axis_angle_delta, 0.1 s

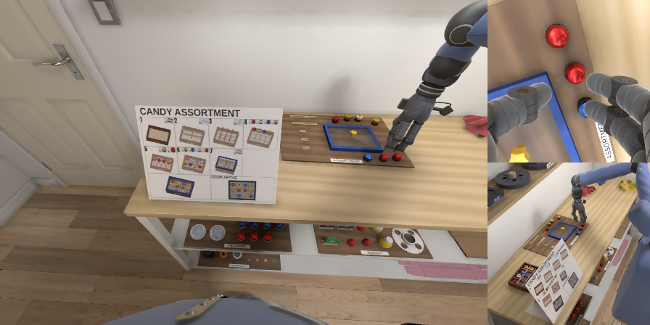R 708 -478 89, -9 4 -99, -94 33 10, 33, tips 0 -29 177, 15 27 178, -15 27 178. Base. Camera 133 2 555, 66 8 -74, 11 -99 -1

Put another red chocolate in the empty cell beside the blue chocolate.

position: -0.2 -3.9 -0.6; rotation: -0.88 -0.47 -0.01 1.0; thumb: 0.0 0.0 0.0; index: 0.0 0.0 0.0; middle: 0.0 0.0 0.0
base: 0.0 0.0 0.0
